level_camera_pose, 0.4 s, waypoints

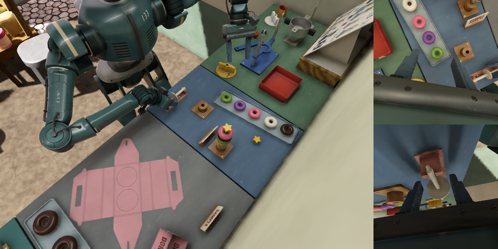R -76 771 579, 43 77 48, -74 0 67, 51. L 201 581 643, 11 86 -50, -98 -1 -22, 62. Base. Camera 1627, 0 86 50, 100 0 0
R481693395543577548426500567051 L550645411511586450402499478062 B500500500

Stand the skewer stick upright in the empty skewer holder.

R481694395543577548426500567000
